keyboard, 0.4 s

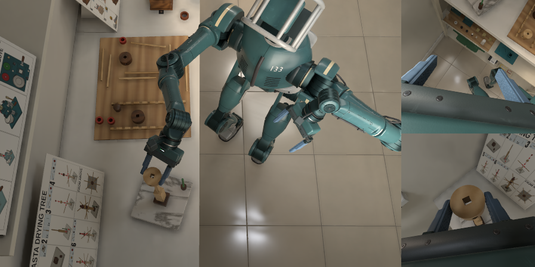R -141 1226 320, -40 64 -66, -85 0 52, 59. L 304 1277 482, -49 85 -22, -39 1 92, 110. Base. Camera 1614, 1 94 35, 100 -1 0

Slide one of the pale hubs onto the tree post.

R> f20 x10
